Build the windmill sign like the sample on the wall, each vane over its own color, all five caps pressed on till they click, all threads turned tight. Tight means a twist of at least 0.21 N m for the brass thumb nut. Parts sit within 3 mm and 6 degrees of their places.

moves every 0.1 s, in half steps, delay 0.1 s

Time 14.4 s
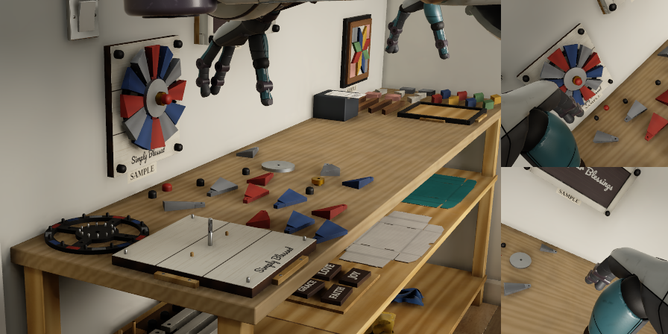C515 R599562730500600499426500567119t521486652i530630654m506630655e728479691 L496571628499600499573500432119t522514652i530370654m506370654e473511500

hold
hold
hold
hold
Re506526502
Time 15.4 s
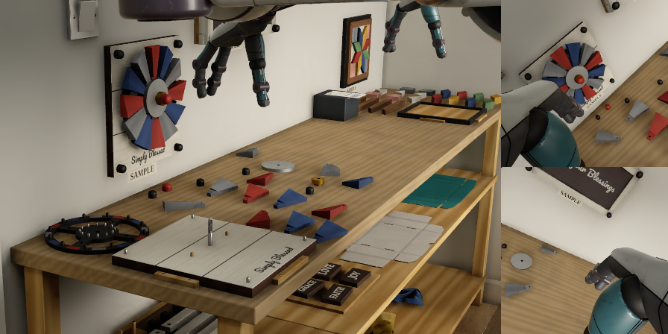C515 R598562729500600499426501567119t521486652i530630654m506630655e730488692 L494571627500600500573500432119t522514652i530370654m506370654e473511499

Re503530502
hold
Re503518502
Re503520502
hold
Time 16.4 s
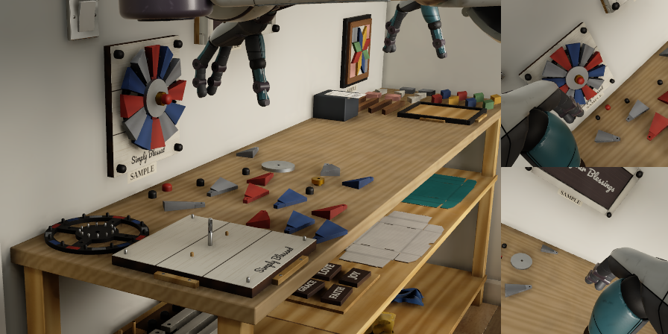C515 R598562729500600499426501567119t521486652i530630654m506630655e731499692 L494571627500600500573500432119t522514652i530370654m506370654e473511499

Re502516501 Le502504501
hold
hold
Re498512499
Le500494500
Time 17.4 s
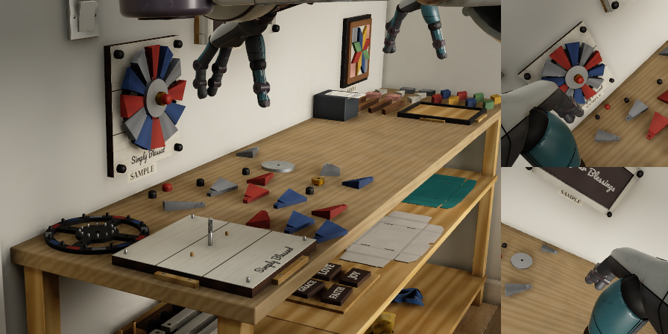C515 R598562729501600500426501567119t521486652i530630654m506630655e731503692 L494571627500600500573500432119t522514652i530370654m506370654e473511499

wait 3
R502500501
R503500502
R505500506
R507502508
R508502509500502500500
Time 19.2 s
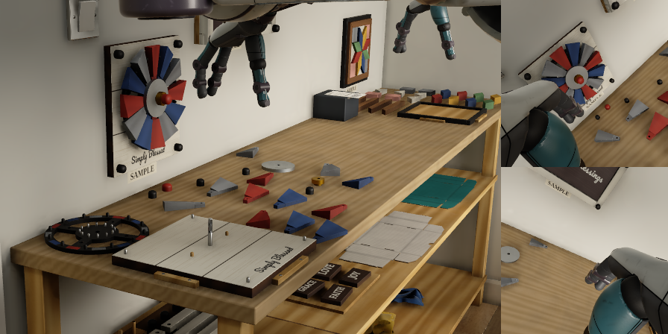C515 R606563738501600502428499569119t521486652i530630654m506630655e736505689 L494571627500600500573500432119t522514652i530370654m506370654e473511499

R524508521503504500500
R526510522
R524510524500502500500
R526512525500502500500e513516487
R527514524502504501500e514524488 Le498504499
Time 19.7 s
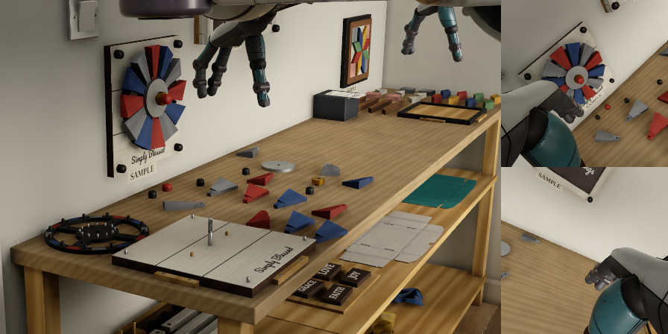C515 R612565744501600503430499571119t521486652i530630654m506630655e739507686 L494571627500600500573500432119t522514652i530370654m506370654e473511499

R526516522e512528484
R524512524e510522487
R527522524500502500500e513524487
R524524521e509528489
R520526520499502502500e507530491
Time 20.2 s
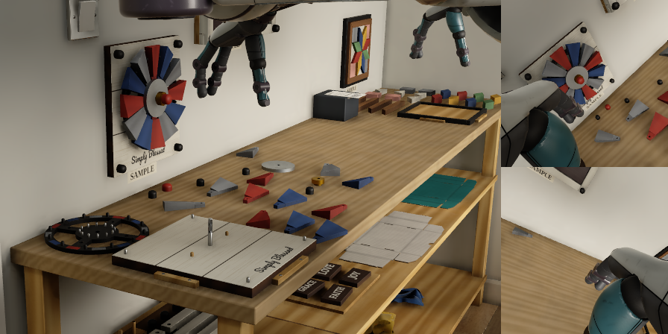C515 R618569749500600503431498572119t521486652i530630654m506630655e742513683 L494571627500600500573500432119t522514652i530370654m506370654e473511499

R517524521e509534489
R517528518500500503500e505530491
R513526515e505530491
R512532514e501534493
R506534515499500502500e501540493
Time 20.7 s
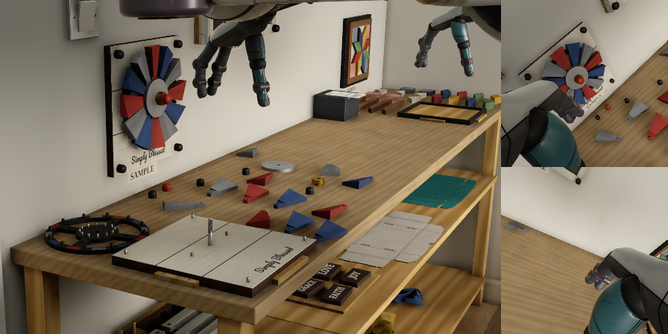C515 R622576754498600503431497573119t521486652i530630654m506630655e744520681 L494571627500600500573500432119t522514652i530370654m506370654e473511499

R500532513499498504500e496540495
R499538512e492540497
R493536509500496503500e488542499
R488534509500496503500e487538500
R485540506498494503500e483542502
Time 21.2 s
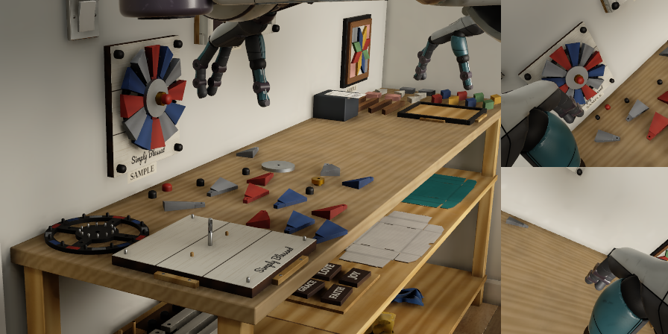C515 R622584757496600502430496571119t521486652i530630654m506630655e742530680 L494570627499600500573500432119t522514652i530370654m506370654e473511499

R478536506498494503500e480544503
R472536504500494503500e479540504
R467538500500494503500e475540506
R463538499500492503500e474540508
R457532500500490503500e470538510
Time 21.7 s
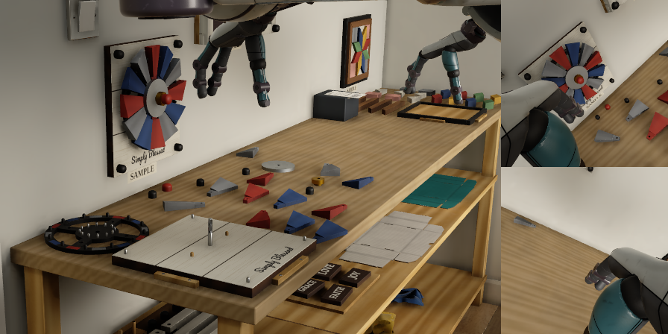C515 R616594758494600501426495568119t521486652i530630654m506630655e737540681 L494571627500600500573500432119t522514652i530370654m506370654e473511499

R451534498500490503500e466536512
R447530497502490504500e463534512
R445530496502488504500e462532513
R439526494503488502500e457530517
R435522493503488502500e455526519
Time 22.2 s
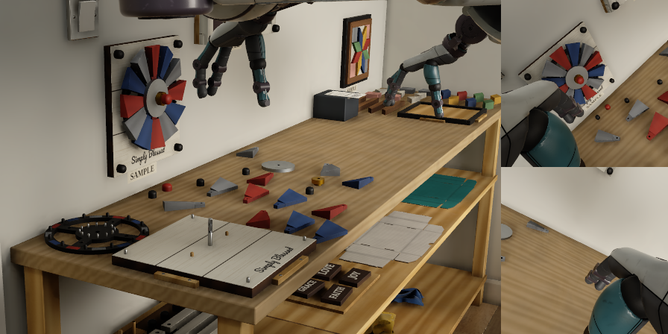C515 R603602757491600500420493560119t521486652i530630654m506630655e728549684 L494571627500600500573500432119t522514652i530370654m506370654e473511499

R432518490503486502500e455522519
R432518490503486502500e453520519
R429514491504486501500e451516520
R427510489506486502500e450514519
R427510487506486502500e448510521
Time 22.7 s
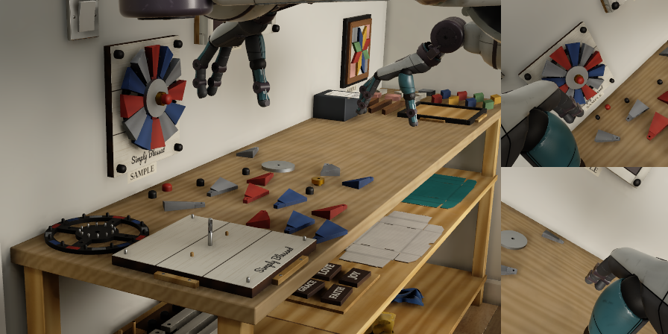C515 R586607755490599502414490550119t521486652i530630654m506630655e716555689 L494571627500600500573500432119t522514652i530370654m506370654e473511499

R427506487506486502500e448506521
R427504487506486499500e447504522 L500500500
R430500486506488499500e447500522
R431498485503488500500e447496522
R434496487500490500500e450492522
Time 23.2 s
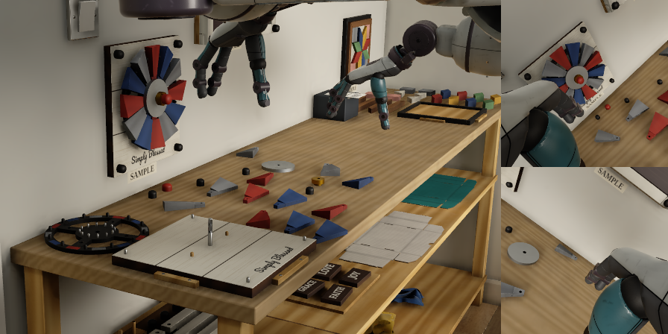C515 R567608751490599506408488538119t521486652i530630654m506630655e702557695 L494571627500600500573500432119t522514652i530370654m506370654e473511499

R437498487500492500500e450490522
R441498485498494499500e451488520
R445494486497496498500e454484520
R448494485e455482519
R453496489497498498500e458480518
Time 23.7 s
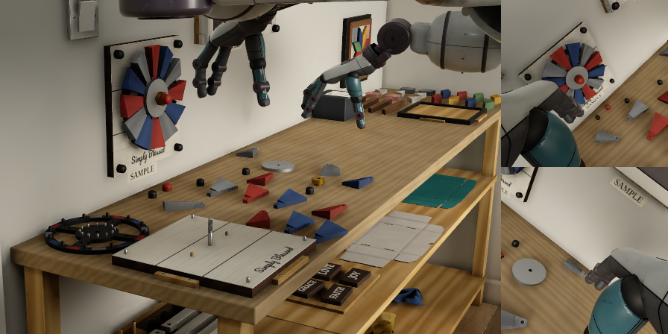C515 R551607748491599504406490532119t521486652i530630654m506630655e689554700 L494571627500600500573500432119t522514652i530370654m506370654e473511499

R456492491497498498500e458476518
R459492491495500496500e459476517
R462492493495502496500e462476516
R466490494495502496500e463474515
R468492496495502496500e466474514
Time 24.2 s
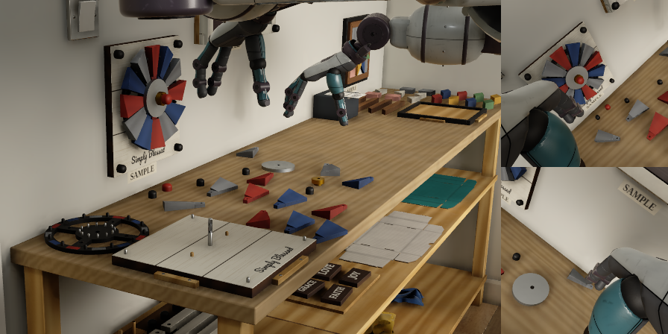C515 R540606745494600501406494532119t521486652i530630654m506630655e678548705 L494571627500600500573500432119t522514652i530370654m506370654e473511499

R470486497497502498500e467472513
R474490498498502496500e470474512
R476488502e473474509
R479488501498502496500e473476509
R479486501e475476509
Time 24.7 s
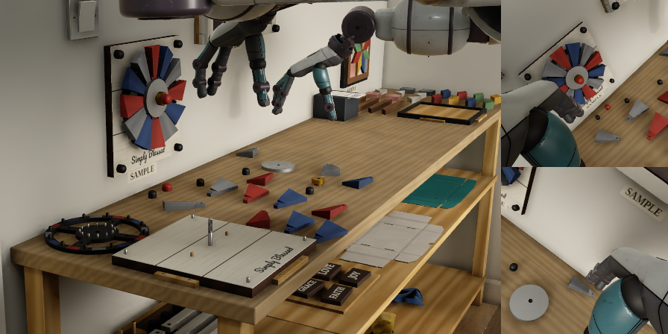C515 R534603744497600499406498534119t521486652i530630654m506630655e670541708 L494571627500600500573500432119t522514652i530370654m506370654e473511499

R482490501500502497500e475476509
R485488503501502496500e479476507
R486486505e481476505
R488490503500502497500e482480507
R488490503500502497500e484482505
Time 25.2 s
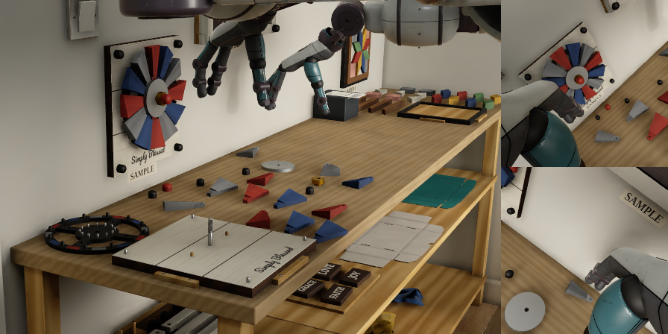C515 R529600745500600498406501535119t521486652i530630654m506630655e664535710 L494571627500600500573500432119t522514652i530370654m506370654e473511499

R490490503500502497500e486484505
R492488504501502498500e488484503
R495492504e490486503
R495494504e490488503
R495494504501502498500e492490504
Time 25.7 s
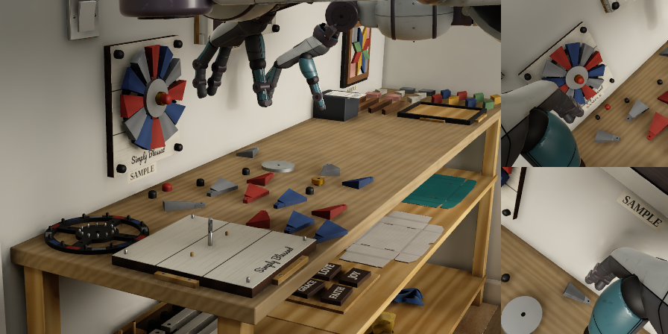C515 R527598746502600498407503537119t521486652i530630654m506630655e661531711 L494571627500600500573500432119t522514652i530370654m506370654e473511499

Re493492502
R499498502
R498496503
hold
R500500500
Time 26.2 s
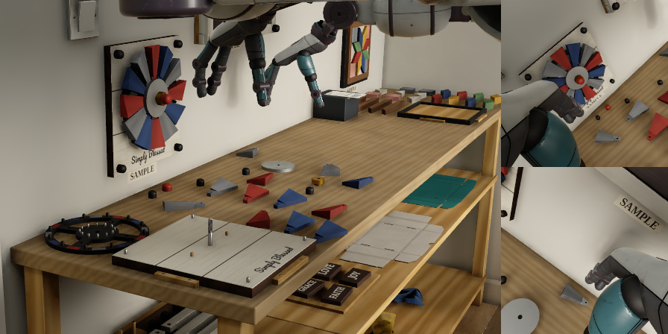C515 R526597746503600499407503538119t521486652i530630654m506630655e660529711 L494571627500600500573500432119t522514652i530370654m506370654e473511499

hold
hold
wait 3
R498500499
hold
hold
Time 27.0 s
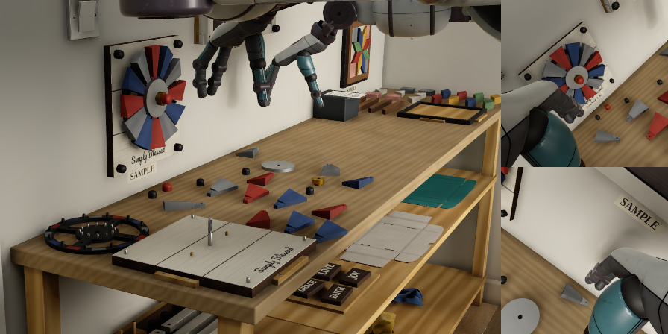C515 R526597746503600499407503538119t521486652i530630654m506630655e660529711 L494571627500600500573500432119t522514652i530370654m506370654e473511499

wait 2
Li498500500m500515500
Li495500500m500548488
Li493500499m502568459
Li494500499m503555442
Lm503526454
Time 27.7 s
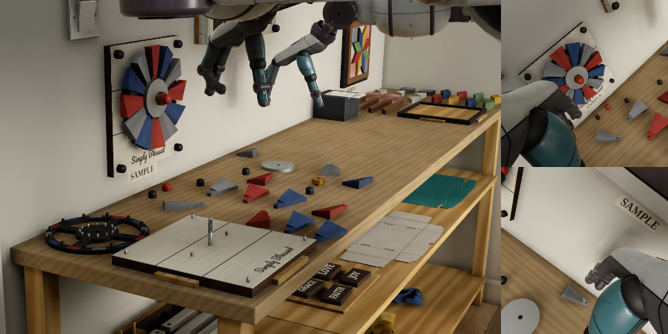C515 R526597746503600499407503538119t521486652i530630654m506630655e660529711 L494571627500600500573500432092t522514652i524371653m506432627e473511499

hold
Lm500501494
hold
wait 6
R489528504 L480514490498510503500t500497501i500510502
R477558510498498499500 L460532477496520505500t500494501i500513502
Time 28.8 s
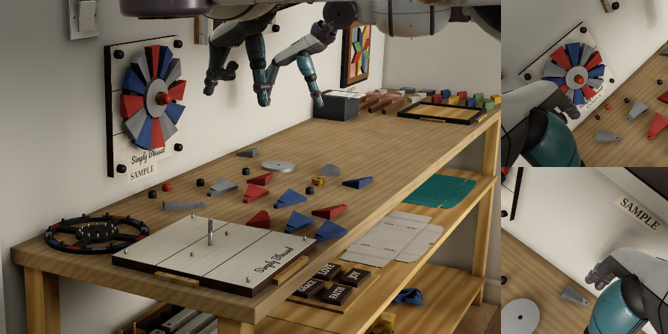C515 R526597746503600499407503538119t521486652i530630654m506630655e660529711 L494571627500600500573500432086t522514652i522371653m509446593e473511499

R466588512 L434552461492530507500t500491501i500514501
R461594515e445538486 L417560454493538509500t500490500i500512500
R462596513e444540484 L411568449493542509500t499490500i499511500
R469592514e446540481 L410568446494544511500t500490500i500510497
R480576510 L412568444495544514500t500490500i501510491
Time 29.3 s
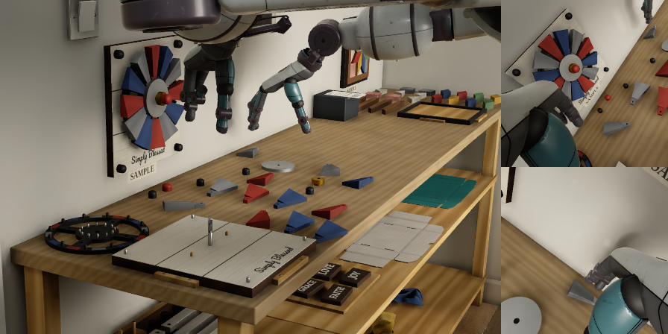C515 R518616749504600498407504537119t521486652i530630654m506630655e648538708 L478583618492600495553500415062t522501653i522391654m509446593e476513484

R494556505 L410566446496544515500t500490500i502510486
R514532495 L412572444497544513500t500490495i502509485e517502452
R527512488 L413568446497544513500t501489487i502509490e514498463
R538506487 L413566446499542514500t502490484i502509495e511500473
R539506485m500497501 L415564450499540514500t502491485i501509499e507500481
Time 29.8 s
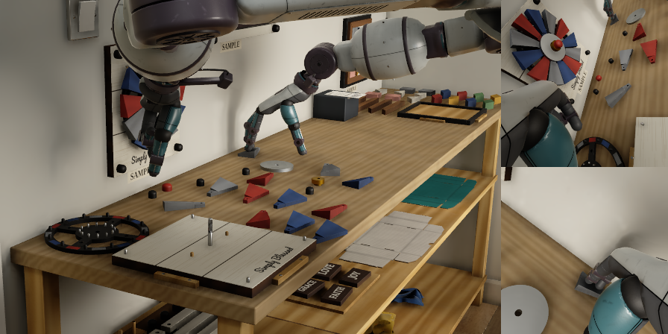C515 R518628750503600499407503537119t521486652i530630653m506633654e645544706 L455601604479598496516500401037t522484648i524409637m509446593e481514471

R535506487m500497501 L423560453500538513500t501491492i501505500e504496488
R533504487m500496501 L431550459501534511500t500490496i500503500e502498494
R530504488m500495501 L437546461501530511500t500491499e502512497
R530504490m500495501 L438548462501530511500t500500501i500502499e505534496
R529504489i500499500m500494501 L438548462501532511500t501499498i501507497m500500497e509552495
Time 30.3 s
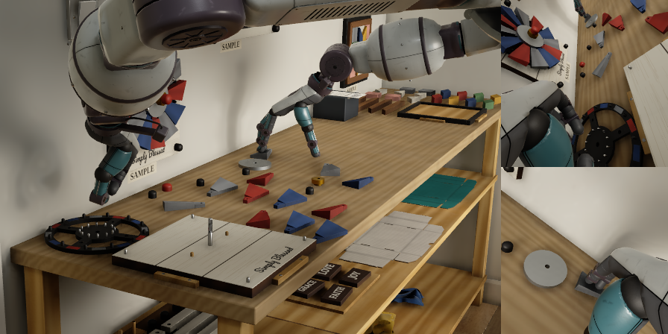C515 R526628747502600499407502537119t521486652i530630653m506633654e655543707 L436615593469595505484500401017t524469633i526417635m509446593e482515468

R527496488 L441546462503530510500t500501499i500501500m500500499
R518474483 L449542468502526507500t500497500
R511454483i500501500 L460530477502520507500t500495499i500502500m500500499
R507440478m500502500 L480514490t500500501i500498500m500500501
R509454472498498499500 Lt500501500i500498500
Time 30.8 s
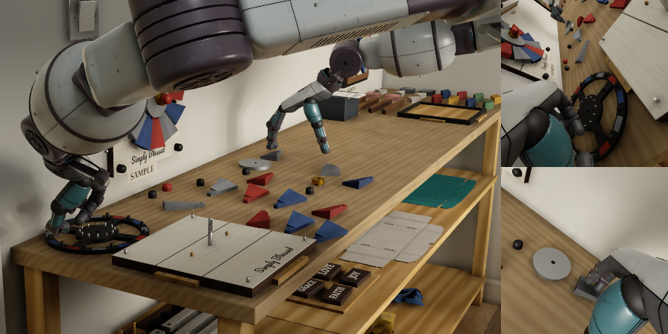C515 R531624743503600499407503537119t521486652i530630653m506627655e662540708 L422626585465592515461501408014t524467633i526420635m509446592e483526468

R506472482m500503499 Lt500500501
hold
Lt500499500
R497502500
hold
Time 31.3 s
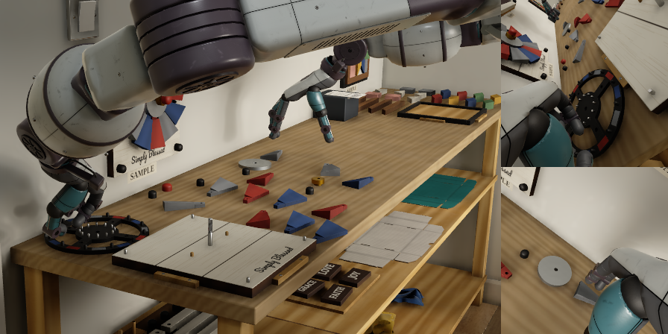C515 R532617740503600498407504536119t521486652i530630653m506630654e665538709 L422626585464592516460500408014t524466634i526418635m509446593e484527468

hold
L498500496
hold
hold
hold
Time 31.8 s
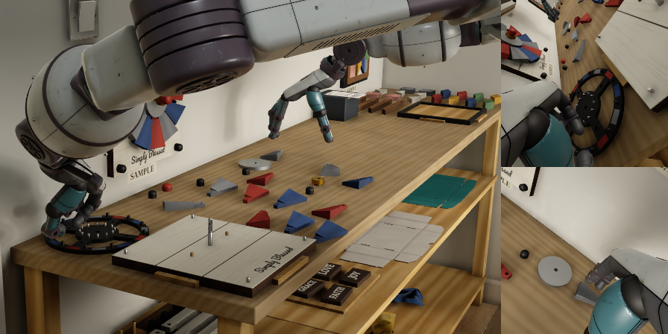C515 R532617740503600498407504536119t521486652i530630653m506630654e665538709 L421626584464592516460500408014t524466633i526418635m509446593e484527468

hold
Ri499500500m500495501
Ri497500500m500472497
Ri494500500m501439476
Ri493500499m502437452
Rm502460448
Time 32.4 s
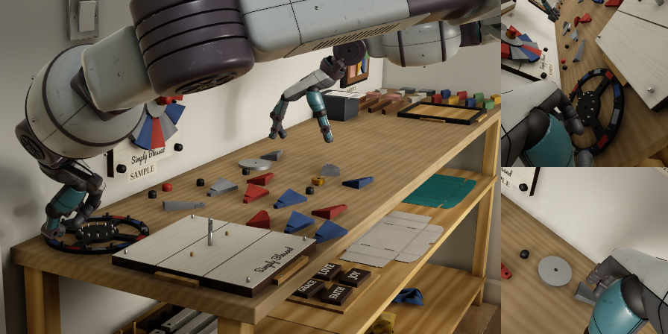C515 R532617740503600498407504536107t521486652i527630653m506597649e665538709 L421626584464592516460500408014t524466633i526418635m509446593e484527468

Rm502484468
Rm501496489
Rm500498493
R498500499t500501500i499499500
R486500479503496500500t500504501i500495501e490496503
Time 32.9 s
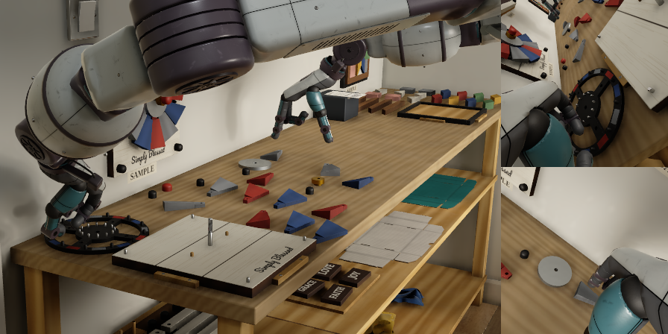C515 R532617740503600498407504536084t521486652i522626654m508555597e665538709 L421626584464592516460500408014t524466633i526418635m509446593e484527468

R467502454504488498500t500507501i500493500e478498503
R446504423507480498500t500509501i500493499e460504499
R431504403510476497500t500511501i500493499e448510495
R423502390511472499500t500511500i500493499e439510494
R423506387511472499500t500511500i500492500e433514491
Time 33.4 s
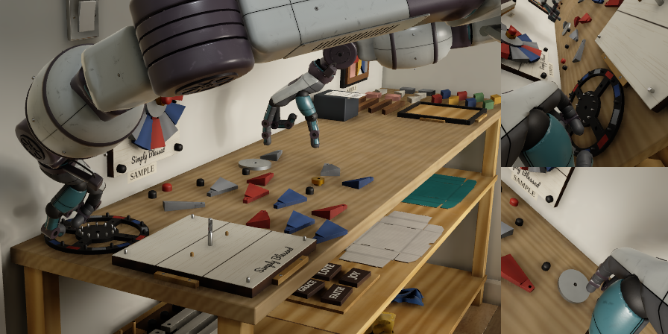C515 R523618726504600503403503525067t522497653i522614655m508555593e658538709 L421626584464592516460500408014t524466633i526418635m509446593e484527468

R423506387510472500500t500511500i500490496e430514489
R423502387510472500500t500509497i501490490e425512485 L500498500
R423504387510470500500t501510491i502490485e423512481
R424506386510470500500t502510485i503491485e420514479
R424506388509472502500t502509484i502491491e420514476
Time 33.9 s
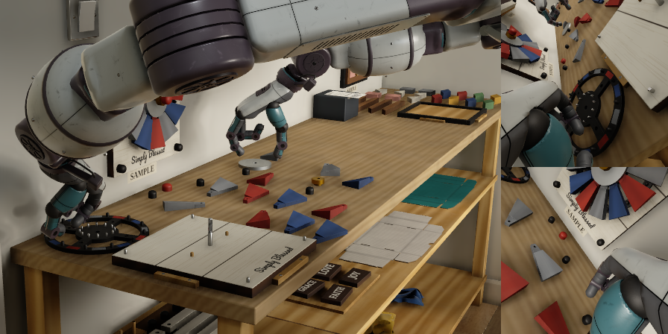C515 R503619698503599514400503500041t522514650i523597645m508555593e640542705 L421626584464592516460500408014t524466633i526418635m509446593e484527468

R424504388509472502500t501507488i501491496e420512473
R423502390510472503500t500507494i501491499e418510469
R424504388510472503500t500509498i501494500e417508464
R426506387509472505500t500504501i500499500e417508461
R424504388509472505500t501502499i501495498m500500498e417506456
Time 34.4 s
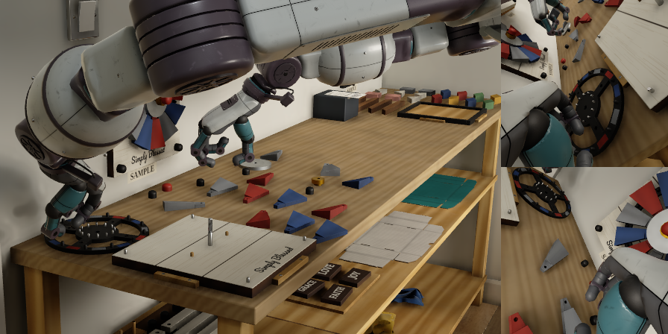C515 R484620670497597523403503475021t524528633i526583635m508554593e618545698 L421626584464592516460500408014t524466633i526418635m509446593e484527468

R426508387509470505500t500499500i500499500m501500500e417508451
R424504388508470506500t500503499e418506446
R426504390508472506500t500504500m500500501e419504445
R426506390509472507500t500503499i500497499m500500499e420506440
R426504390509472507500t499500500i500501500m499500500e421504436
